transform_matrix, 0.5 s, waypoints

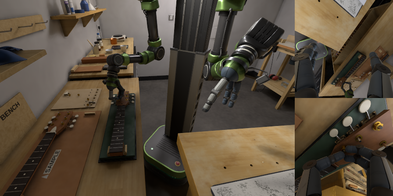R 391 -219 55, -7 16 -98, -99 -13 5, 0, tips 0 -7 128, 12 12 132, -12 7 130. L 441 324 273, 27 -9 -96, 91 -31 29, 126, tips 0 75 145, 12 -74 147, -12 -74 147. Base. Camera 880 360 557, -67 -49 -56, -58 81 -2
right matrix: 0.119 -0.990 -0.069 0.391 -0.979 -0.129 0.160 -0.219 -0.168 0.049 -0.985 0.055; gripper: 0.000; thumb: 0.000 -0.007 0.128; index: 0.012 0.012 0.132; middle: -0.012 0.007 0.130
left matrix: 0.320 0.907 0.273 0.441 0.948 -0.305 -0.095 0.324 -0.003 0.289 -0.957 0.273; gripper: 0.126; thumb: 0.000 0.075 0.145; index: 0.012 -0.074 0.147; middle: -0.012 -0.074 0.147
base: 0.000 0.000 0.000

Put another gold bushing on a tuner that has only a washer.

right matrix: 0.119 -0.990 -0.072 0.391 -0.978 -0.130 0.162 -0.220 -0.170 0.052 -0.984 0.055; gripper: 0.006; thumb: 0.000 -0.011 0.128; index: 0.012 0.016 0.132; middle: -0.012 0.011 0.130
left matrix: 0.320 0.907 0.273 0.441 0.947 -0.305 -0.094 0.324 -0.002 0.289 -0.957 0.273
base: 0.000 0.000 0.001
